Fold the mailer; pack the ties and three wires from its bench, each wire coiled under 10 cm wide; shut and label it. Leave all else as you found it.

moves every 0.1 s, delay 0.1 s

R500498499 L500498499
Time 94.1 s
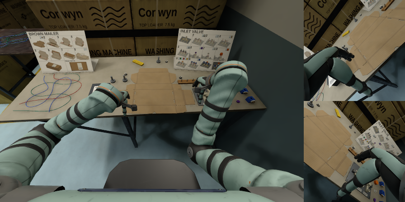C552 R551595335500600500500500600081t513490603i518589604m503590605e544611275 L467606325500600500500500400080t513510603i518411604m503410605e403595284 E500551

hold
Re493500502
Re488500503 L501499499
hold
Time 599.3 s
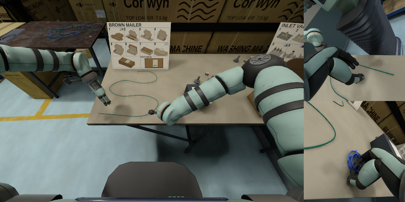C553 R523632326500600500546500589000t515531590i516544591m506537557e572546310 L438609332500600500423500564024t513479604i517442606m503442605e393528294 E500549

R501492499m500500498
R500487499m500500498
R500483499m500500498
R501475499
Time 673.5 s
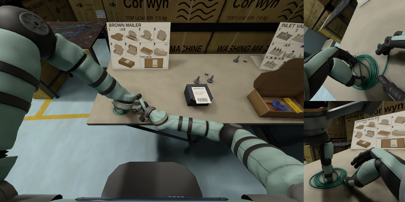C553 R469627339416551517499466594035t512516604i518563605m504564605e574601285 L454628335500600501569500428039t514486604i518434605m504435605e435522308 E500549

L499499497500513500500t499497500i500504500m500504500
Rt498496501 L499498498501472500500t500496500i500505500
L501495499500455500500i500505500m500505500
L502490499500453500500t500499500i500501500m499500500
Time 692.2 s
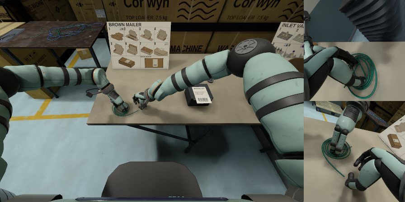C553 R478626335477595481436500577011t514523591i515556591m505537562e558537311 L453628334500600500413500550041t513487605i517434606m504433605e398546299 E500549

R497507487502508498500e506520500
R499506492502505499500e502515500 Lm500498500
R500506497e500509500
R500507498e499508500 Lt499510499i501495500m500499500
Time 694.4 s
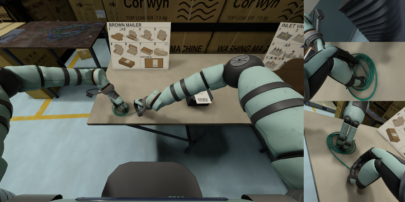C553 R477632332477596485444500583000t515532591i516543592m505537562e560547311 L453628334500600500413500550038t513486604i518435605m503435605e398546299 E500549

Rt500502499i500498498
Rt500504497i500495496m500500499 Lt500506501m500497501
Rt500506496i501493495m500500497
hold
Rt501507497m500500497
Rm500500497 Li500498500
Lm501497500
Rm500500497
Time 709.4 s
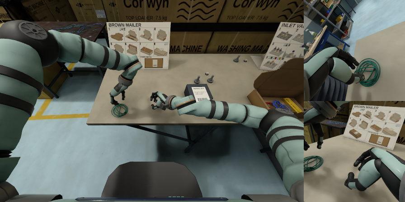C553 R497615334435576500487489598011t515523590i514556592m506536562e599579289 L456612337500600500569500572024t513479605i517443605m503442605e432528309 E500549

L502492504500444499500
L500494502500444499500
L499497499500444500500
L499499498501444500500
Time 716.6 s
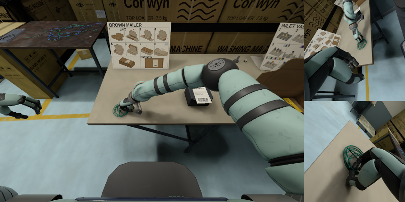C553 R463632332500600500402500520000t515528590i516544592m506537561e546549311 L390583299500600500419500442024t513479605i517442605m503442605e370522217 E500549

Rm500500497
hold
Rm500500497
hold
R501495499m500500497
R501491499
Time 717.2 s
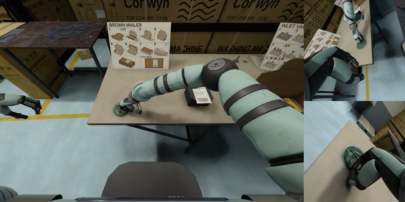C553 R463632332500600500402500520000t515529591i516544592m506537556e546549311 L390583299500600500419500442024t513479605i517442605m503442605e370522217 E500549

R501487499m500500498
R501482499m500501498
R501475498e502480500
R502467499
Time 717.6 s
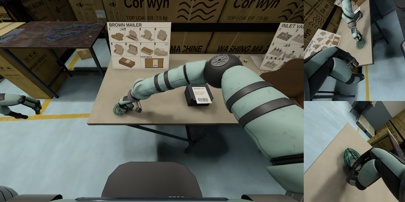C553 R463627332500600500402500520000t515529591i516544592m506537554e547545311 L390583299500600500419500442024t513479605i517442605m503442605e370522217 E500549

R506460499
R511455498
R519453498
R524456499
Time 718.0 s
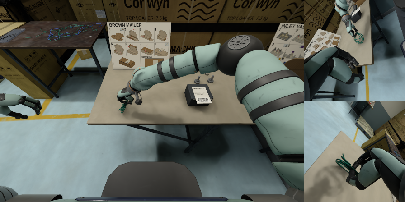C553 R466611332500600501402499520000t515529591i516544592m506538553e552533311 L390583299500600500419500442024t513479605i517442605m503442605e370522217 E500549

R518473499
R507490499
R501498499 L500499499
hold
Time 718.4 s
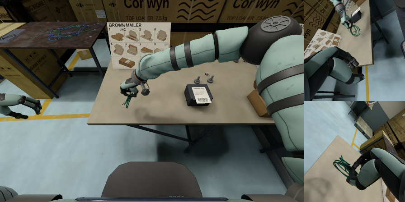C553 R472599333499600501402499520000t515529591i516544592m506538553e559526310 L390583299500600500419500442024t513479605i517442605m503442605e369522217 E500549

hold
hold
hold
hold
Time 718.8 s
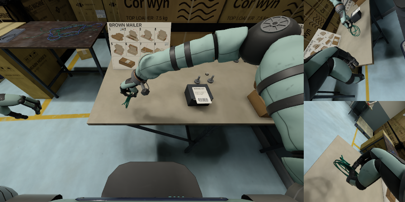C553 R472599332500600500402500520000t515529591i516544592m506538553e560526310 L390583299500600500419500442024t513479605i517442605m503442605e370522217 E500549

R509485494500503500500e504480494
R517471489500506500500e510464489
R520465486500507500500e515463486
R519467487500506500500
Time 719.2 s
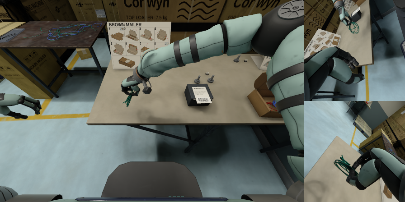C553 R475593330500600500403500525000t515529591i516544592m506538553e562517307 L390583299500600500419500442024t513479605i517442605m503442605e370522217 E500549

R512479492
hold
R501498499
hold
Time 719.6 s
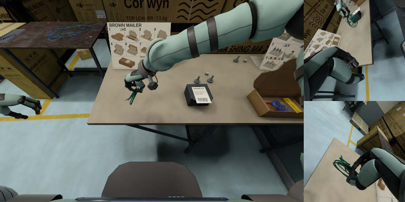C553 R480584328500600501405499530000t515529591i516544592m506538553e567509304 L390583299500600500419500442024t513479605i517442605m503442605e370522218 E500549

R501498499500501500500
hold
R501498498500500500500
hold
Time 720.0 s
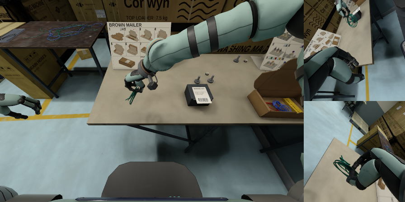C553 R480584327500600500405500531000t515529591i516544592m506538553e567509303 L390583299500600500419500442024t513479605i517442605m503442605e370522217 E500549

hold
hold
B500496500
B500490500
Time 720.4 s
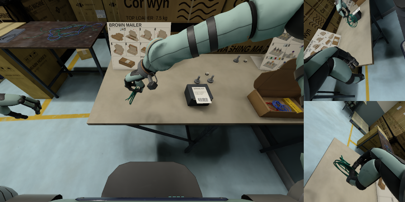C553 R480584327500600500405500530000t515529591i516544592m506538553e567509303 L390583299500600500419500442024t513479605i517442605m503442605e370522217 E500549

B501484499
B501478499
B502472499
B502466499
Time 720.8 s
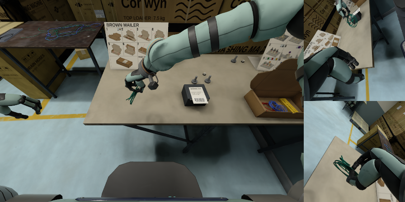C553 R481584327500600500405500530000t515529591i516544592m506538553e568509303 L391583299500600500419501442024t513479605i517442605m503442605e371522217 E500549

B502460499
B502455499
B502450498
B503446498
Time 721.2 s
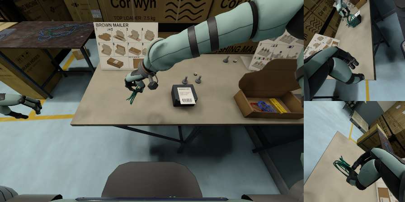C553 R481584327500600500405500530000t515529591i516544592m506538553e568509303 L391583299500600500419501442024t513479605i517442605m503442605e371522217 E500549

B503442498
B503438498
B503435498
B503432498
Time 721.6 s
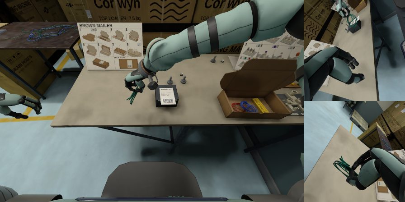C553 R480584327500600500405500530000t515529591i516544592m506538553e567509303 L390583299500600500419500442024t513479605i517442605m503442605e370522217 E500549

B503430498
B504429498
B504428498
B503428498
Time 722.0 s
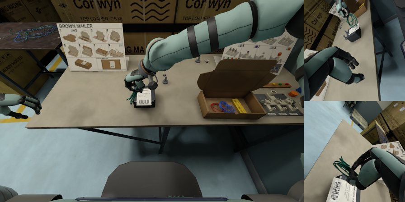C553 R480584327500600500405500530000t515529591i516544592m506538553e567509303 L390583299500600500419500442024t513479605i517442605m503442605e370522217 E500549

B503428498
B504429497
B504430497
B503432498
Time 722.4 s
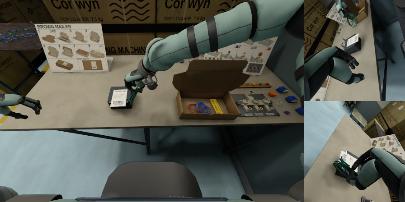C553 R480584327500600500405500530000t515529591i516544592m506538553e566509303 L390583299500600500419500442024t513479605i517442605m503442605e370522217 E500549

B503434498
B503438498
B503441498
B502445498
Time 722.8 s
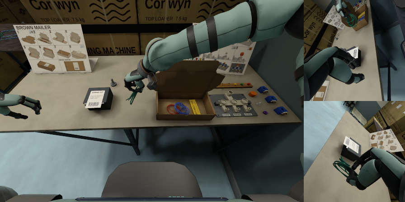C553 R480584327500600500405500530000t515529591i516544592m506538553e566509303 L390583299500600500419500442024t513479605i517442605m503442605e369522217 E500549

B502449499
B502454499
B502459499
B502465499
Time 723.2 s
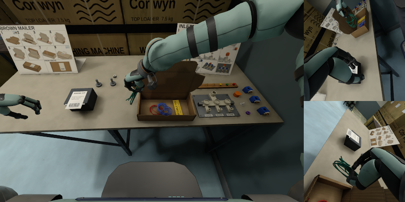C553 R480584327500600500405500530000t515529591i516544592m506538553e566509303 L390583299500600500419500442024t513479605i517442605m503442605e369522217 E500549

B502471499
B501477499
B501483499
B501489500
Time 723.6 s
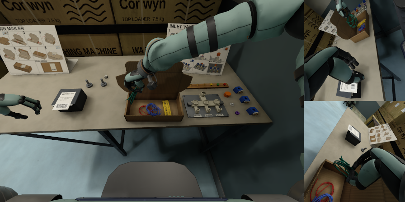C553 R480584327500600500405500530000t515529591i516544592m506538553e565509303 L390583299500600500419500442024t513479605i517442605m503442605e369522217 E500549

hold
hold
hold
hold
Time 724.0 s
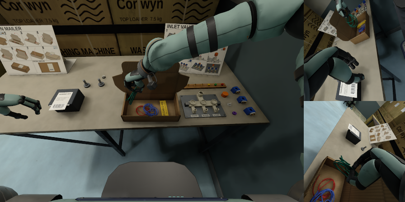C553 R480584327500600500405500530000t515529591i516544592m506538553e566509303 L390583299500600500419500442024t513479605i517442605m503442605e369522217 E500549

hold
hold
hold
hold
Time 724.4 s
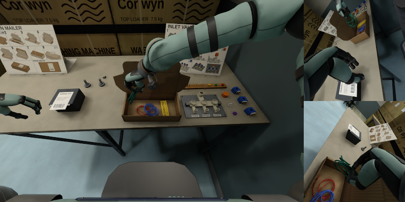C553 R480584327500600500405500530000t515529591i516544592m506538553e567509303 L390583299500600500419500442024t513479605i517442605m503442605e370522217 E500549

R493510507
R487522515
R488529515
R492532511
